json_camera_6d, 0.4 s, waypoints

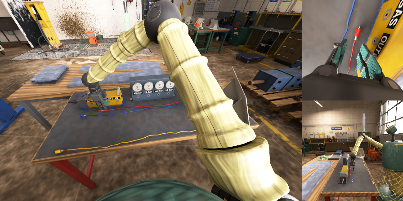R -344 36 793, -1 66 75, -13 -75 65, 39. Base. Head -20 41. Camera 616, 0 -76 -65
{"arm": {"position": [-0.344, 0.036, 0.793], "rotation": [-0.992, 0.086, -0.092, -0.126, -0.746, 0.654], "gripper": 0.039}, "base": [0.000, 0.000, 0.000], "head": [-0.346, 0.708]}

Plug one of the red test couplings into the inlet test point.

{"arm": {"position": [-0.350, 0.035, 0.799], "rotation": [-0.990, 0.089, -0.108, -0.138, -0.746, 0.652], "gripper": 0.039}, "base": [0.000, 0.000, 0.000], "head": [-0.345, 0.708]}
